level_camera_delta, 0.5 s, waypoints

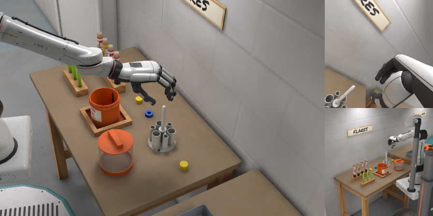R 32 900 1122, 46 89 -2, 86 -44 26, 40, tips 21 36 177, 30 97 178, 6 97 178, -18 98 173, -39 101 155. Camera 1192, 3 65 76, 100 -5 0

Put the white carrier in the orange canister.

R518517528463446501501t500500500i500500500m500500500r500500500l500500500
